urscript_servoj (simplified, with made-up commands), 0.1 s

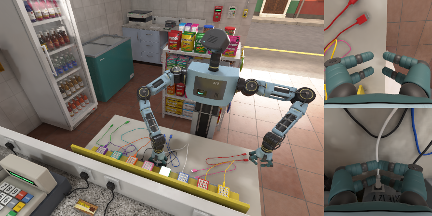R joints 77 38 -114 83 81 -56 -42, 486 -207 17, 3 0 -100, -4 100 0, 0, tips 19 -5 106, 19 5 106, -19 11 107, -19 -10 107. L joints 40 95 -74 123 73 -60 -59, 314 390 95, 0 0 -100, 5 100 0, 16, tips 19 16 109, 19 -16 109, -19 -16 109, -19 16 109. Torso joints 783. Base. Camera 1124 64 1013, -74 -29 -61, -36 93 0
right: servoj([1.3394, 0.6555, -1.9937, 1.4453, 1.4080, -0.9752, -0.7265])
right: rq_move(255)
right: set_thumb([0.019, -0.005, 0.106])
right: set_index([0.019, 0.005, 0.106])
right: set_middle([-0.019, 0.011, 0.107])
right: set_ring([-0.019, -0.010, 0.107])
left: servoj([0.7067, 1.6536, -1.2898, 2.1538, 1.2800, -1.0500, -1.0288])
left: rq_move(219)
left: set_thumb([0.019, 0.016, 0.109])
left: set_index([0.019, -0.016, 0.109])
left: set_middle([-0.019, -0.016, 0.109])
left: set_ring([-0.019, 0.016, 0.109])
set_torso([0.783])
set_base([0.000, 0.000, 0.0000])

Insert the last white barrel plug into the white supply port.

right: servoj([1.3296, 0.6274, -1.9793, 1.3854, 1.4325, -0.9786, -0.7639])
right: set_thumb([0.019, 0.008, 0.094])
right: set_index([0.019, -0.015, 0.085])
right: set_middle([-0.019, -0.012, 0.084])
right: set_ring([-0.019, 0.011, 0.084])
left: servoj([0.7077, 1.6469, -1.2882, 2.1472, 1.2816, -1.0546, -1.0306])
left: set_ring([-0.019, 0.017, 0.109])
